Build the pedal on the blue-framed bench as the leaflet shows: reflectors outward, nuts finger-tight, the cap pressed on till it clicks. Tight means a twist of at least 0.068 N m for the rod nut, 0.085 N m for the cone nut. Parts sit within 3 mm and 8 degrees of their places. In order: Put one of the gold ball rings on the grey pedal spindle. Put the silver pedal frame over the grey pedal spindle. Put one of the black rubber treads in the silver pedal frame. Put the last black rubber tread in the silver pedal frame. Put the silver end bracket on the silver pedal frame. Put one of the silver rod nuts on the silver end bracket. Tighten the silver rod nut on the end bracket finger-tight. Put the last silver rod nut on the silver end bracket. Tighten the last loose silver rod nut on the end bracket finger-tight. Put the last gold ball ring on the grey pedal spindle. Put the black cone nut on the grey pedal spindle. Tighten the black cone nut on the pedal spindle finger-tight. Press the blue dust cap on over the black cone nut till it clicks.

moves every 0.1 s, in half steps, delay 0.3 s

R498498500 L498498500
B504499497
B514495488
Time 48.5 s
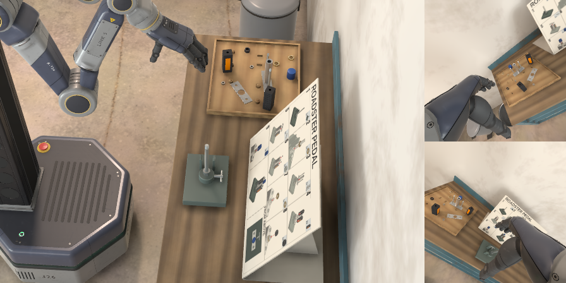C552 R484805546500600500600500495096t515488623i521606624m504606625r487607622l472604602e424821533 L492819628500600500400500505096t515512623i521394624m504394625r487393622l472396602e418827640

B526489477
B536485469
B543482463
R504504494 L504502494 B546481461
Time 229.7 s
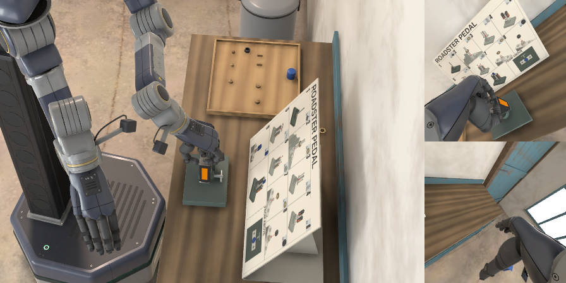C552 R452805433500600500536500407096t515488623i521606624m504606625r487607622l472604602e429821489 L500850501500600500400500505005t518468607i518439607m506457574r490460566l478461559e466810581

L501500516
L499500518t498499499
L501500522t496499499
L505500524t494499499
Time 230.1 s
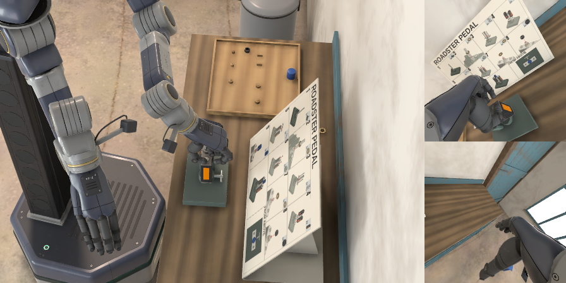C552 R452805433500600500536500407096t515488623i521606624m504606625r487607622l472604602e429821489 L504850502500600500400500505006t520469607i518439608m506457574r490460566l478461559e468810583

L509502526
L507502526t492497498
L503504524t491495497
L491502511t495496497
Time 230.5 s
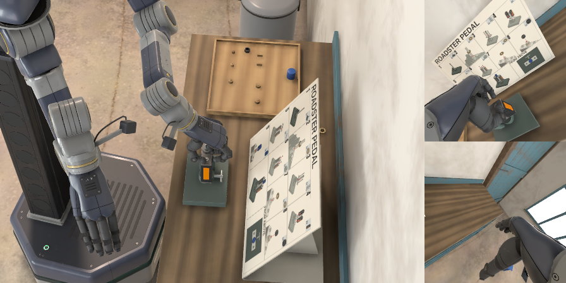C552 R452805432500600500536500407096t515488623i521606624m504606625r487607622l472604602e429821489 L504849504500600499400500506008t523471608i518439608m506457574r490460566l478461559e468811585

L470498500t499499499
L464498498
L472500496t502501501
L484502495t502501501
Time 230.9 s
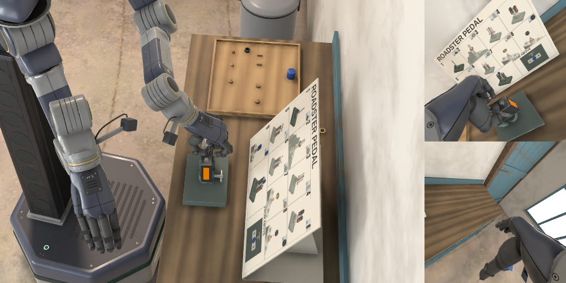C552 R453805433500600500536500407096t515488623i521606624m504606625r487607622l472604602e429821489 L504850507500600499400500505004t516467605i518439608m506457574r490460566l478461559e468812586

L494502492t502501501m500500501
L497500488i500501499
L495500484
L491498484
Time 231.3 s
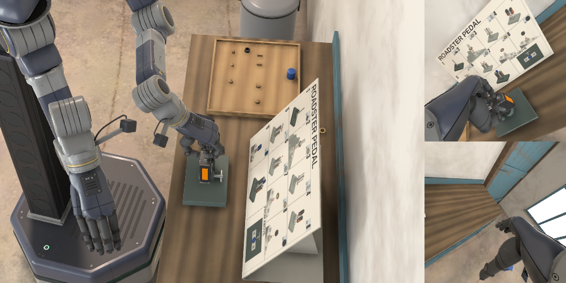C552 R452805433500600500536500407096t515488623i521606624m504606625r487607622l472604602e429821489 L499849506500600500400500505006t517467606i518437609m506456574r490460566l478461559e466812585

L487498489i500503499
L491498490
L500500494i501506498
L514498497
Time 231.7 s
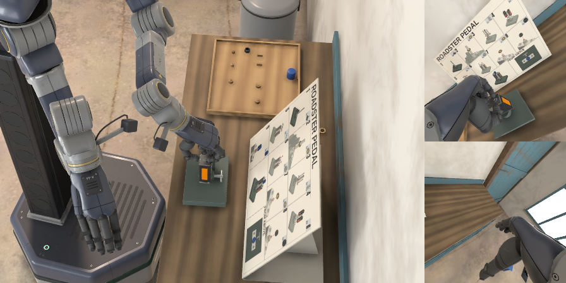C552 R453805433500600500536500407096t515488623i521606624m504606625r487607622l472604602e429821489 L499850503500600500400500505007t517468606i517435609m506456574r490460566l478461559e466811582

L530498502i500501500
L530500506i500499500
L519500511
L507498514i500499500
